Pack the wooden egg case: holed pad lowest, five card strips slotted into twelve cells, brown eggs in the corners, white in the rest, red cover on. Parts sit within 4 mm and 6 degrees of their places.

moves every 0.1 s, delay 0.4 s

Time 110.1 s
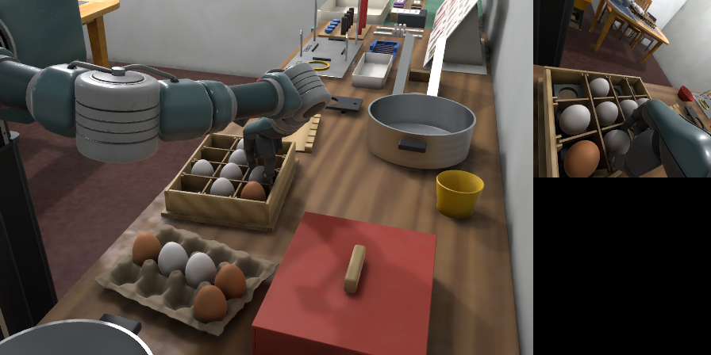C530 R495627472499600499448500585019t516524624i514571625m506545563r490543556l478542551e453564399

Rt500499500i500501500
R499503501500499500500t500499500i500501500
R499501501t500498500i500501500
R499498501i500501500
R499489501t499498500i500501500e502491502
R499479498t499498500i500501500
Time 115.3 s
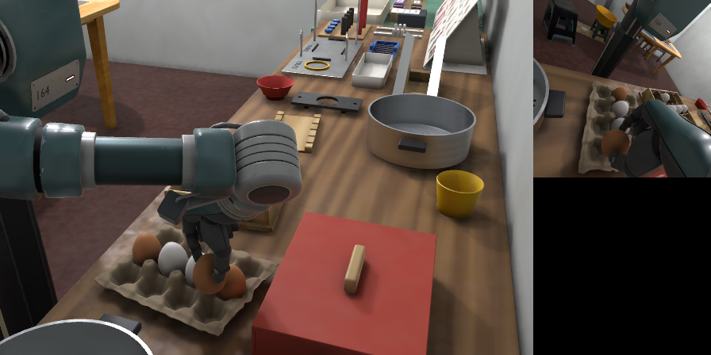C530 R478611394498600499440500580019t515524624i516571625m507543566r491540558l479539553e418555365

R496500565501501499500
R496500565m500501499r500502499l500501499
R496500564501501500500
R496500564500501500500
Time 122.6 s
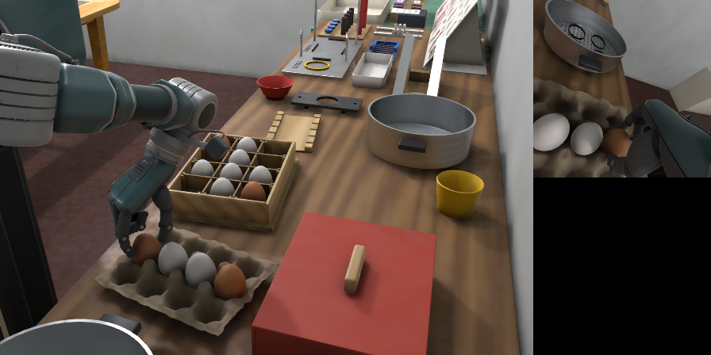C530 R451628420500600499424499435025t515519625i515575626m506543574r490541566l479539560e433547376

R499500501500499500500t500503499i500495499
Rt501512497i501486497m500500498r500500497l500501498
R499499501t501520495i502478495m500500497l501500497
Rt502523493i503477494m500500497r500500497l501500497
R500496502i503477494m500500497r500500497l501501497
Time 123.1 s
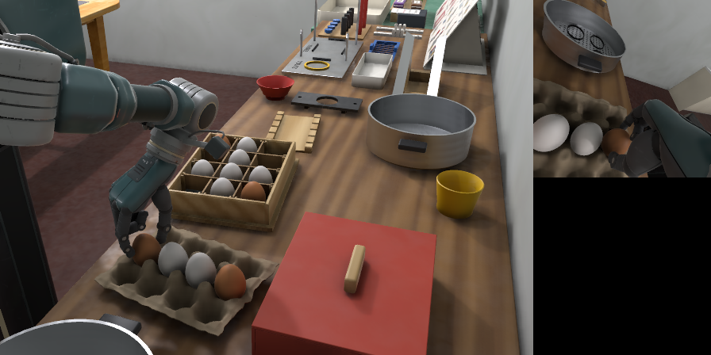C530 R451628420500600498424499435022t515523625i515575626m506543574r490541566l479539560e433547376

R499489502t502523493m500500497r500500497l501500498
R499480502m500500497r500500497l500500498e496485500
R500468503m500500497r500500497l500500498e495469504
R501460507500501501500e495466507
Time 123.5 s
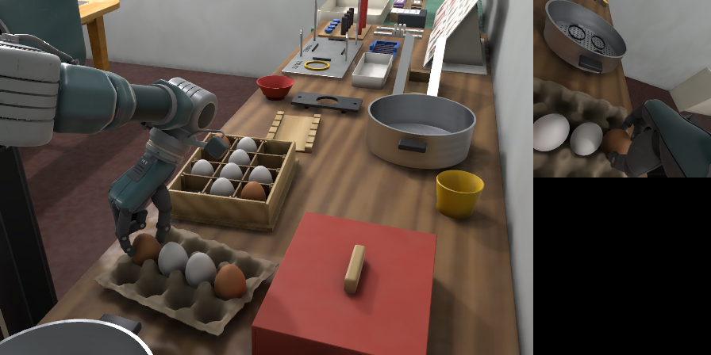C530 R451627420500600498424499435019t515524624i516573625m507544571r490540563l479539556e433547376

R505466522500503501500m500500497r500501497l500501498e506475515
R510478537500504501500e520477529
R514489545500504501500m500500497l500501498e527482537
R514495547500504501500m500501498r499501498e528493536
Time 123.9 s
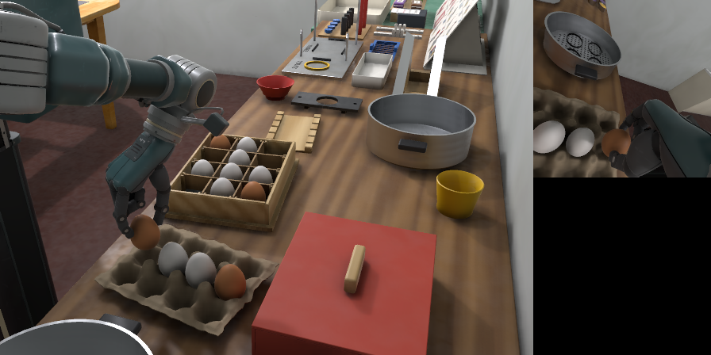C530 R451614421500600498424499435019t515524624i516573625m507544567r490540559l479540554e431536377

R513498547501505501500e526502533
R512500547501505500500e525505535
R512504547501504500500e524507538
R512507545501504500500
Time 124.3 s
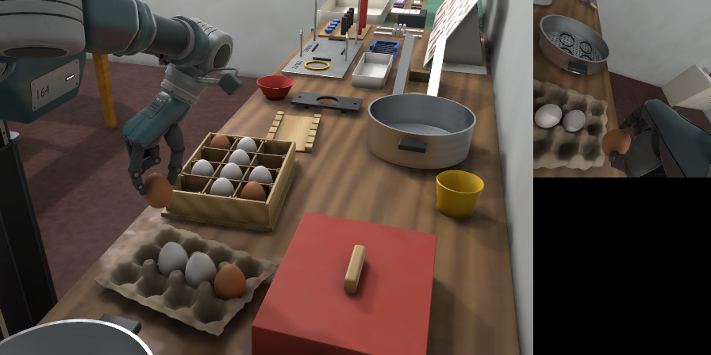C530 R457608439499600498420498440019t515524624i516573625m507544564r490541557l478541551e442529392

R509513534501503501500
R506517521501503500500
R502512510
hold
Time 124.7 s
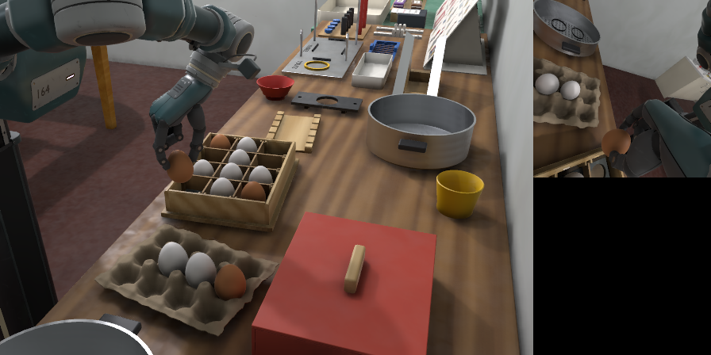C530 R463610459498600499416498445019t515524624i516573625m507545563r490542556l478541551e453532408

R499500501
hold
R500501501500500501500
R501511500500500506500
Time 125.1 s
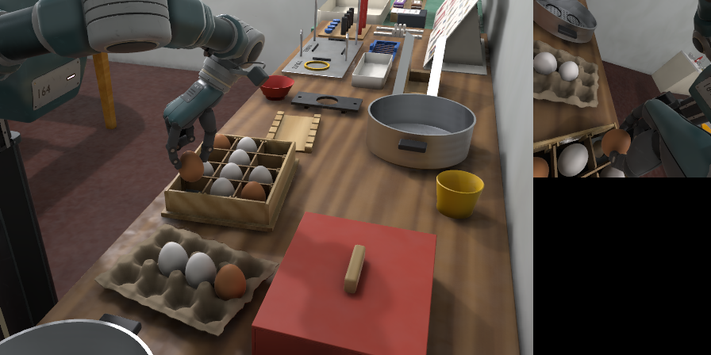C530 R465615464498600500415498448019t515524624i516573625m507545563r490542556l478541551e456536413

R502521500500499510500
R502524500500499507500
R500521501500500502500
R499514501
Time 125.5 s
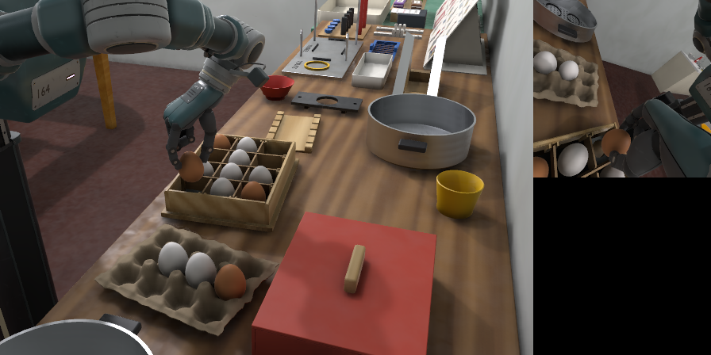C530 R465617464494600500415495448019t515524624i516573625m507545563r490542556l478541551e457538413

R499507501
R499504501
R500504501
hold
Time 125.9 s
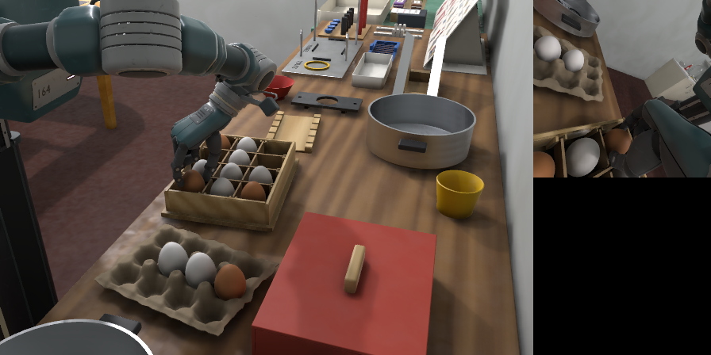C530 R465626464488599500416490447019t515524624i516573625m507545563r490542556l478541551e459545415

hold
R500503501500501500500t503517496i501482496r500501500l500501500
Rt501506499i500494499l500501500
Rt500499500i500501500r500499500l500499500
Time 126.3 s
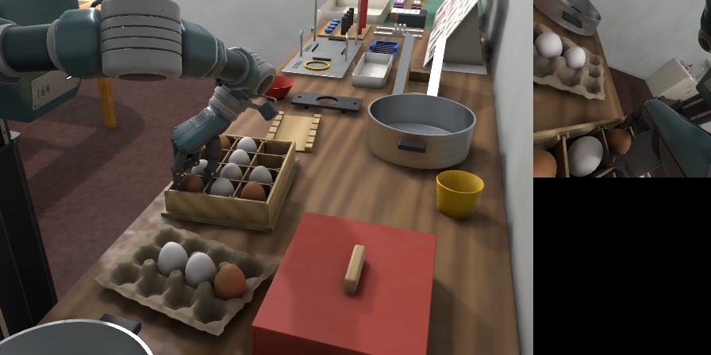C530 R465627464488599500416490447019t514525624i516573625m507545563r490542556l478541551e459546415

Rt501498500i501501500r500499500l500499500
R499502501t501497500i501501500
R499499501
R499489501500499500500
R499479498i500499500
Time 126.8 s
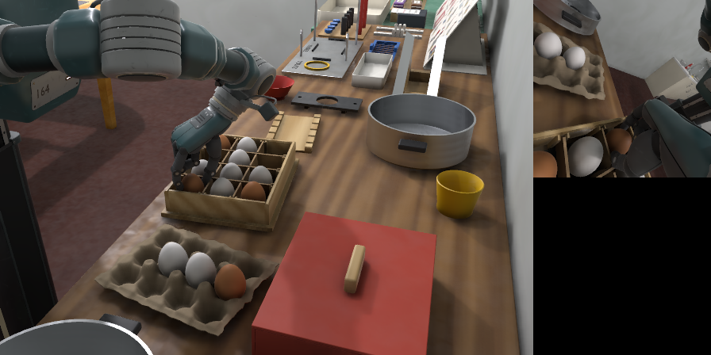C530 R465627464488599500415490448020t513525624i515576625m507545563r490542556l478541551e459546415

R498475485500499499500t501498500m500500501r500500501l501500501
R497477469500499498500t501497500i500498500m500499505r500499504l501500503
R497485456500498497500m500500506r500499503l501499503e480482465
R497494449499497497500i499499500m500500506r500499506l501498506
